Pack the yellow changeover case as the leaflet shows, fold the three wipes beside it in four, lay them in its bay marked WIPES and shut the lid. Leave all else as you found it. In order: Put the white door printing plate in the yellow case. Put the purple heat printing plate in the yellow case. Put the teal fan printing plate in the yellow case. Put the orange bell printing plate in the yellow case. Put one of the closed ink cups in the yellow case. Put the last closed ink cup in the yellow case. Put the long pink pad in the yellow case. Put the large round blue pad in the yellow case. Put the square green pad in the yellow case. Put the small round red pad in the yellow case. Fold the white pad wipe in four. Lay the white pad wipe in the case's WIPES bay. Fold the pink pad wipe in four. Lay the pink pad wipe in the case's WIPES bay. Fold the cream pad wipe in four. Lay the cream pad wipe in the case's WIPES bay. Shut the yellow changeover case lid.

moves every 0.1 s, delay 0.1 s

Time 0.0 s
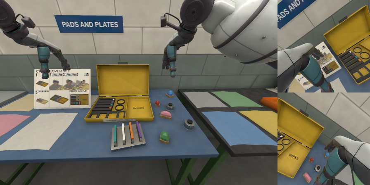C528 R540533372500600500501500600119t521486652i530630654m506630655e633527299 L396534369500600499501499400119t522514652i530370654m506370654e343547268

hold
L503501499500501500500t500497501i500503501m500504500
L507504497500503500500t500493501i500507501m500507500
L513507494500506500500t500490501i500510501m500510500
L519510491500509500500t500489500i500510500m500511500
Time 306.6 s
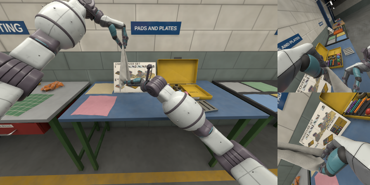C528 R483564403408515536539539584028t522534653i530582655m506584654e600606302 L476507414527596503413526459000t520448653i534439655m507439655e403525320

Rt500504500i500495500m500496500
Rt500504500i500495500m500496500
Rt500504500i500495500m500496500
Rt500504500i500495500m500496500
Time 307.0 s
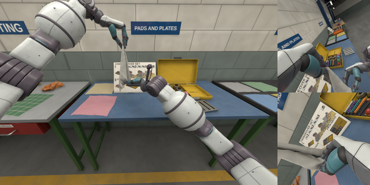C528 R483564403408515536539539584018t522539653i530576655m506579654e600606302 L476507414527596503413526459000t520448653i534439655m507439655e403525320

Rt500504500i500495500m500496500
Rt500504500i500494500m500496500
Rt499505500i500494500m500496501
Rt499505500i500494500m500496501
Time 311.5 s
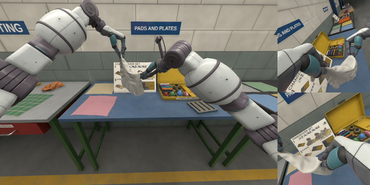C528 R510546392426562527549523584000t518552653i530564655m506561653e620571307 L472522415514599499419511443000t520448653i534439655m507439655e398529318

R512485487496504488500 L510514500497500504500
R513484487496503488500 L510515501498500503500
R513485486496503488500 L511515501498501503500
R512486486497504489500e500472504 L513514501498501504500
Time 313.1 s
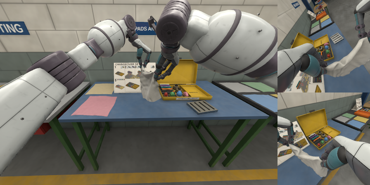C528 R527540370462587532584518550000t518552653i530564655m506561653e624530307 L508539419491600497403490476000t520448653i534439655m507438655e435524328

R505502493497508500500e499490499 L530503498500509503500e539491500
R505503493497508500500e499492499 L529503498499509504500
R505502494498507500500e499488498 L531503497500508503500
R506503494498507500500e501485496 L528503498500507503500
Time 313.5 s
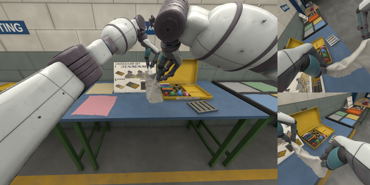C528 R529540366466588533590519540000t518552653i530564655m506561653e624524306 L521540418486599498402486489000t520448653i534439655m507438655e452520328

R504501494498506500500e501486496 L523502498500507503500
R503502495498505500500e501490497 L520501498500506502500
R503501497499504500500e501491497 L513502499500504502500
Re502490496 L508501499
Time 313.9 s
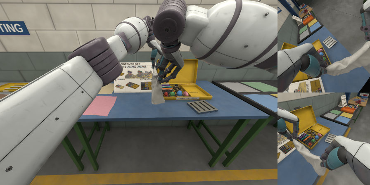C528 R531541364469589534593520532000t518552653i530564655m506561653e625520305 L530541417484599499401484499000t520448653i534439655m507438655e470515325

R500500500 L503500500501501501500
R499500499499500500500
hold
hold
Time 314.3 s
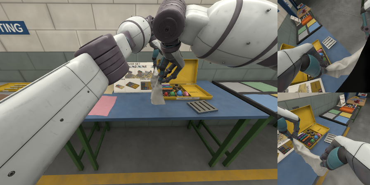C528 R531541364469589534593521530000t518552653i530564655m506561653e625517304 L531541417483598500402483500000t520448653i534439655m507438655e476513323

L500500500
hold
hold
hold
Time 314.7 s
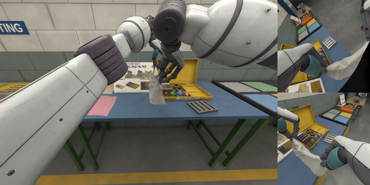C528 R531541364469589534593521530000t518552653i530564655m506561653e625517304 L531541417483598500402483500000t520448653i534439655m507438655e475514323

hold
hold
hold
hold
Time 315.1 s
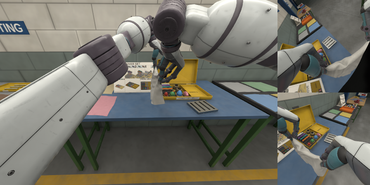C528 R531541364469589534593521530000t518552653i530564655m506561653e625517304 L531541417483598500402483500000t520447653i534439655m507438655e475514323

hold
hold
hold
hold
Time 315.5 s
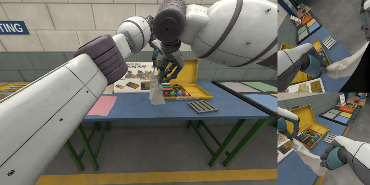C528 R531541364469589534593521530000t518552653i530564655m506561653e625517304 L531541417483598500402483500000t520447653i534439655m507438655e475514323

hold
hold
hold
hold
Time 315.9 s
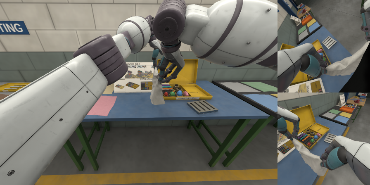C528 R531541364469589534593521530000t518552653i530564655m506561653e625517304 L531541417483598500402483500000t521448653i534439655m507438655e475514323

hold
hold
hold
hold
